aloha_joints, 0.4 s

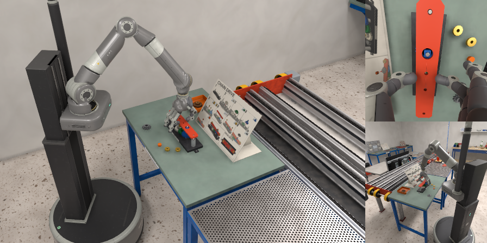R joints -43 42 -33 107 21 47 126, 562 154 97, 0 0 -100, -84 -54 0, 39, tips 0 -32 159, 30 95 176, 0 30 160, -30 95 177. Torso joints 798. Base. Camera 704 -1501 1352, -7 80 -60, 100 9 0
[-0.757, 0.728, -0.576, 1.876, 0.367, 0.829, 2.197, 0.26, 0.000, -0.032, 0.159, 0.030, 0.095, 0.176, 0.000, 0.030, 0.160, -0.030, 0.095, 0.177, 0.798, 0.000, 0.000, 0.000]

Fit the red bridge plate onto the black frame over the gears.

[-0.740, 0.759, -0.554, 1.877, 0.404, 0.791, 2.186, 0.16, 0.000, -0.022, 0.154, 0.030, 0.095, 0.176, 0.000, 0.015, 0.154, -0.030, 0.094, 0.177, 0.798, 0.000, 0.000, 0.000]
